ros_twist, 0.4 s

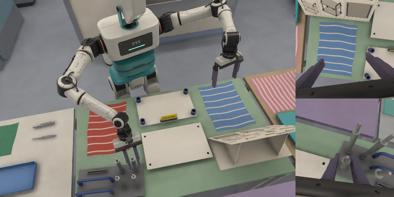R 686 -261 129, 57 -6 -82, -10 -99 0, 34. L 506 372 257, 17 1 -99, 2 -100 0, 128. Base. Camera 1022 -284 1142, -55 20 -81, 41 91 -5

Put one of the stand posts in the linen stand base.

right_twist: {linear: {x: 0.001, y: 0.001, z: -0.001}, angular: {x: -0.01, y: -0.02, z: 0.00}}
right_gripper: {position: 0.000}
left_twist: {linear: {x: 0.000, y: 0.000, z: 0.000}, angular: {x: 0.00, y: 0.00, z: 0.00}}
left_gripper: {position: 0.128}
cmd_vel: {linear: {x: 0.000, y: 0.000}, angular: {z: 0.000}}
